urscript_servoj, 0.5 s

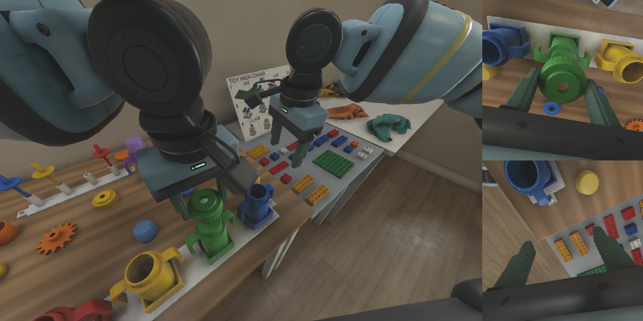R joints 137 35 -89 103 106 -98 -38, 483 -148 1046, 2 -1 -100, 96 29 2, 76. L joints 142 20 -86 115 115 -92 121, 363 33 1051, 0 0 -100, -43 91 0, 57. Torso joints 379. Base. Head -7 43. Camera 207 -10 1286, 72 -9 -68, -12 -99 0
servoj([2.3990, 0.6091, -1.5465, 1.7918, 1.8499, -1.7186, -0.6557]) # right
rq_move(78) # right
servoj([2.4796, 0.3564, -1.4998, 2.0049, 1.9988, -1.6034, 2.1076]) # left
rq_move(122) # left
set_torso([0.379])
set_base([0.000, 0.000, 0.0000])
set_head([-0.1217, 0.7517])

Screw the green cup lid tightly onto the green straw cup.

servoj([2.4364, 0.3666, -1.5363, 2.0585, 1.9322, -1.5612, 2.1346]) # left
rq_move(145) # left
set_base([0.000, 0.000, -0.0002])
set_head([-0.1219, 0.7533])
